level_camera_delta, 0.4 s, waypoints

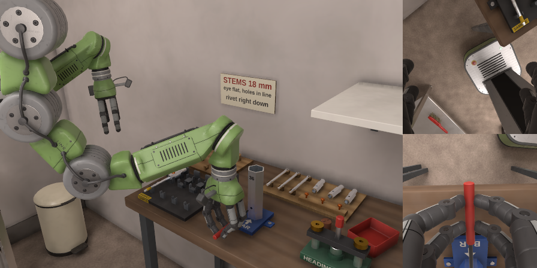R 37 550 730, -1 100 0, -76 0 65, 6, tips 18 -11 146, 18 11 146, -18 11 146, -18 -11 146. L -313 388 1097, 9 99 -5, 23 -7 -97, 126, tips 18 74 147, 18 -74 147, -18 -74 147, -18 74 147. Base. Camera 603, -1 37 93, 100 4 0

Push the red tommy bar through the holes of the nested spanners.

R510499511500500500494t500514494i500479490m500480490r500521489 L500500500
